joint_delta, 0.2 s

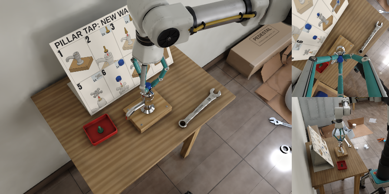R joints 78 36 -82 114 81 -94 -112, 523 -84 1018, 0 0 -100, -99 -14 0, 16, tips 0 -14 199, 12 7 199, -13 8 198. Torso joints 467. Base. Camera 177 175 1633, 43 -31 -85, -59 -81 0

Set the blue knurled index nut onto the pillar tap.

R481497521500490485866485t500509497i486494494m512492495 B500500500
